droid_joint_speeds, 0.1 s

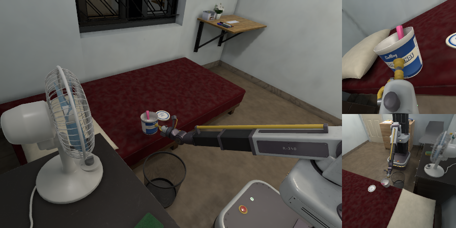R joints -11 57 134 139 0 27 -166, 854 157 129, 97 19 -12, 16 -96 -24, 0. Torso joints 379. Camera 168 816 975, 52 -59 -62, -67 -73 14

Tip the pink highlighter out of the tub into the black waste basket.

[-0.02, 0.03, -0.019, -0.018, 0.00, -0.16, 0.04, 1.00, 0.000]
